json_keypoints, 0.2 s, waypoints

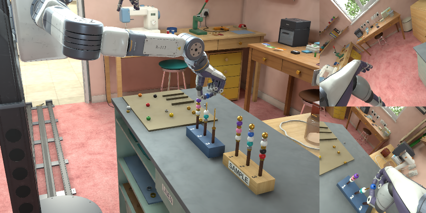R 522 -478 176, 1 -1 -100, 96 28 0, 5, tips 17 32 107, 18 59 107, 6 44 65, -10 42 58, -22 42 52. L 500 375 385, 0 0 -100, -96 -29 0, 96, tips 15 12 123, 21 -106 124, 4 -106 125, -13 -107 122, -28 -104 102. Base. Camera -22 -1452 591, 33 87 -37, 93 -36 0
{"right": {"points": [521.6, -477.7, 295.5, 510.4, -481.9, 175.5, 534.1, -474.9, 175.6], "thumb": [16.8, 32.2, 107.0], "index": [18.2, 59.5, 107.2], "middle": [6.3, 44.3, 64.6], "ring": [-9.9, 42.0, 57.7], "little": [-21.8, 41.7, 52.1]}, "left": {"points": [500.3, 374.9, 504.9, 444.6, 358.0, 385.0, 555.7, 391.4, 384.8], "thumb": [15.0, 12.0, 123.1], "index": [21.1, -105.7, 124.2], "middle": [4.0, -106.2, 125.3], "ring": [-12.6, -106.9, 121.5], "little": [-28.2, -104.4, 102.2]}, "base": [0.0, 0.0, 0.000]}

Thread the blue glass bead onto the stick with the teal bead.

{"right": {"points": [521.6, -477.7, 291.5, 512.7, -481.2, 171.4, 531.9, -475.5, 171.5], "thumb": [16.9, 34.9, 105.9], "index": [18.6, 56.1, 105.7], "ring": [-10.0, 41.5, 57.9], "little": [-21.1, 41.0, 52.8]}, "base": [0.0, 0.2, 0.000]}
